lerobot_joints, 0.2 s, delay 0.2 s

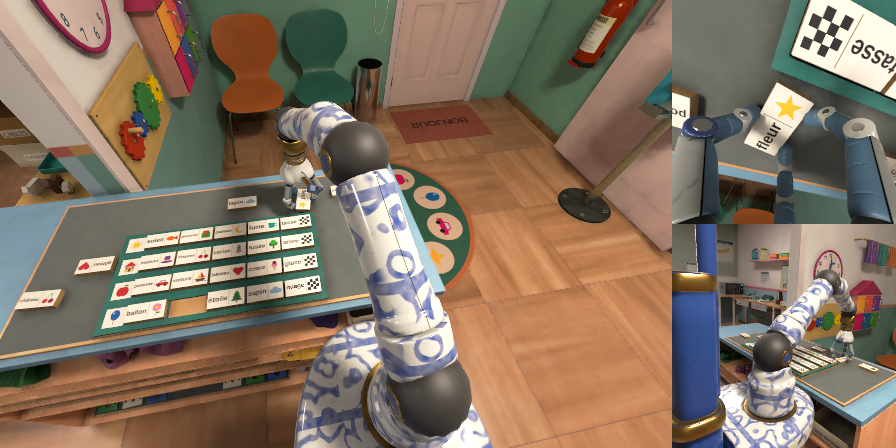R joints -10 48 6 70 -4 61 -64, 622 137 28, 0 1 -100, 17 99 1, 49, tips 0 -37 147, 26 17 146, -26 17 145. Torso joints 495. Base. Camera 14 138 663, 61 -11 -79, -18 -98 0
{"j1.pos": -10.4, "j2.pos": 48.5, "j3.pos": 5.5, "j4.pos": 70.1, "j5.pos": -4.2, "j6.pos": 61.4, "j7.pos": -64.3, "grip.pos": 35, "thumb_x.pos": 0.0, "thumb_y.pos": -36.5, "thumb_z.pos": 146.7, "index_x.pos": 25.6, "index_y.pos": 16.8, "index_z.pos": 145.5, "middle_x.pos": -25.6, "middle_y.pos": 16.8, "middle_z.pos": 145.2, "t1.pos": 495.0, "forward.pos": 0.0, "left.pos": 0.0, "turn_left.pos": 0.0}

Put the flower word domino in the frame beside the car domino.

{"j1.pos": -10.4, "j2.pos": 47.7, "j3.pos": 5.6, "j4.pos": 69.5, "j5.pos": -4.1, "j6.pos": 62.8, "j7.pos": -64.3, "grip.pos": 23, "thumb_x.pos": 0.0, "thumb_y.pos": -22.9, "thumb_z.pos": 143.1, "index_x.pos": 17.7, "index_y.pos": 6.8, "index_z.pos": 142.1, "middle_x.pos": -18.8, "middle_y.pos": 7.9, "middle_z.pos": 142.7, "t1.pos": 495.1, "forward.pos": 0.0, "left.pos": -0.1, "turn_left.pos": 0.0}
